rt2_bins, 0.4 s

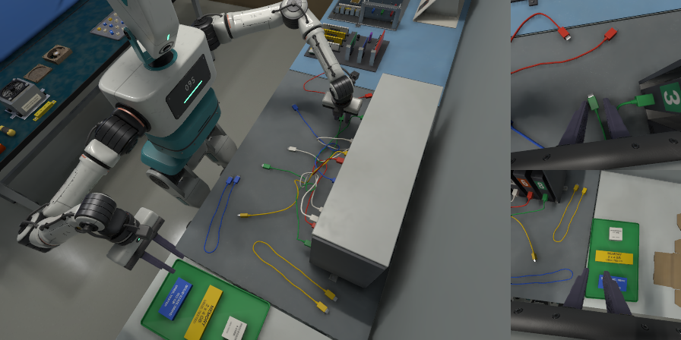R 347 -450 213, 34 0 -94, 0 -100 0, 30. L 546 328 17, 0 34 -94, 100 0 0, 33. Base. Camera 712 -481 968, -33 41 -85, 88 46 -13

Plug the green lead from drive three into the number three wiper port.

0 128 128 128 128 128 128 195 128 128 128 128 128 137 255 128 128 128
